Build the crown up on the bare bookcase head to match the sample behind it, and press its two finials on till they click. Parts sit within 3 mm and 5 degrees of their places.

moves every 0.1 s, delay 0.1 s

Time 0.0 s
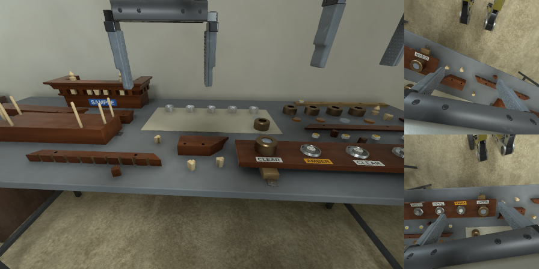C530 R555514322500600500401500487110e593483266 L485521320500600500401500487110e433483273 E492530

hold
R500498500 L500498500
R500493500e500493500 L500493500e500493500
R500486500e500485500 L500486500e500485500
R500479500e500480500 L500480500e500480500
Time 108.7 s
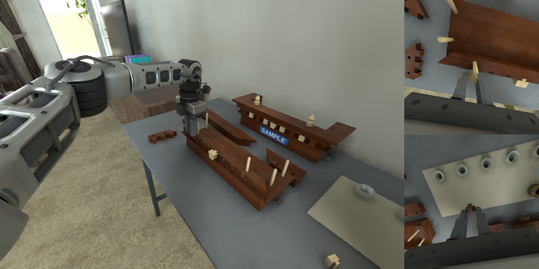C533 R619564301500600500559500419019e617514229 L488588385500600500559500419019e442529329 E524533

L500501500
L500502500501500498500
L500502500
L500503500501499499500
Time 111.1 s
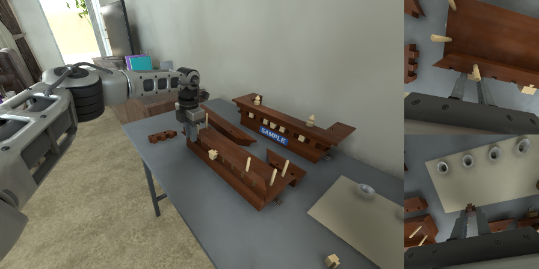C533 R605568305500600500559500419019e615513234 L488592384502600502560500420024e440530329 E524533

R452512514 L498476491500498500500
R452512514e486494524 L496478482500496500500
R452511515 L493482471499494500500e474483492
R452511515 L491488462499492500500e468486490
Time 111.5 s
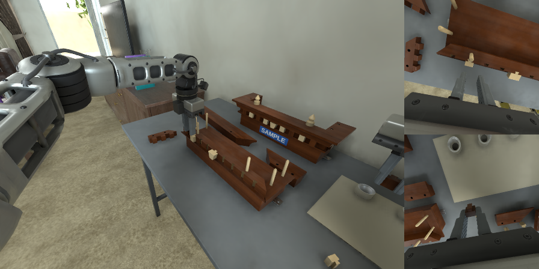C533 R584573311500600500559500419019e609510244 L486582377502600502564500423024e432524327 E524533

R452512514 L489493455499491501500e466490488
R451512514 L488495452499490501500
R452511514 L488495450499489501500
R452511515 L489495451498489501500
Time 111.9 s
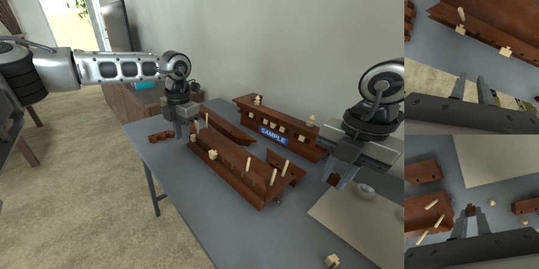C533 R562578318500600500559500419019e599510257 L481579356501600502575500434024e417521321 E524533

R452511515 L490496456498490501500
R452512514 L491497463499492500500
R454512514 L494498474499495500500
R457512513 L496499484499497500500
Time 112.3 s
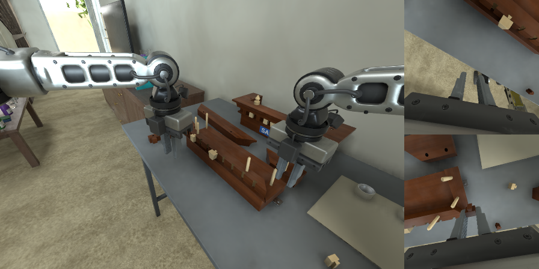C533 R541583324500600500559500419019e586513270 L477578340500600501582500443024e409521317 E524533

R465511511 L499500492499498501500
R475510508 L500500497
R486508505
R494505502
